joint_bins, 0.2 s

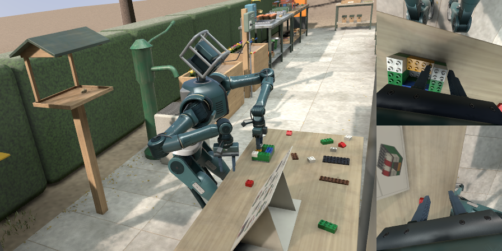R joints 116 114 -107 135 -92 102 -76, 235 -425 136, 1 0 -100, -99 -14 -1, 46. L joints 98 14 -113 115 -92 67 91, 330 11 44, 1 0 -100, 15 99 0, 43. Torso joints 298. Base. Camera 538 -1749 917, -31 87 -38, 95 29 -10

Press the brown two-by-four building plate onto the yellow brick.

128 128 128 128 128 128 128 106 130 129 130 129 131 130 127 99 128 128 128 128
